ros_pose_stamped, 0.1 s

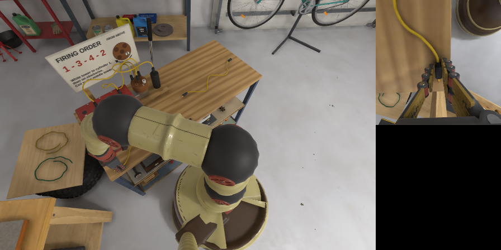R 451 288 22, 1 3 -100, -100 0 -1, 15. Base. Camera 28 155 957, 37 -30 -88, -62 -79 0
pose: {position: {x: 0.4511, y: 0.2885, z: 0.0221}, orientation: {x: -0.706, y: 0.708, z: 0.008, w: 0.013}}
gripper: {position: 0.0151}
base: {forward: 0.0000, left: 0.0000, turn_left: 0.000}

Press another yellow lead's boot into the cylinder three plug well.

pose: {position: {x: 0.4505, y: 0.2887, z: 0.0282}, orientation: {x: -0.706, y: 0.708, z: 0.008, w: 0.012}}
gripper: {position: 0.0004}
base: {forward: -0.0001, left: 0.0001, turn_left: 0.000}
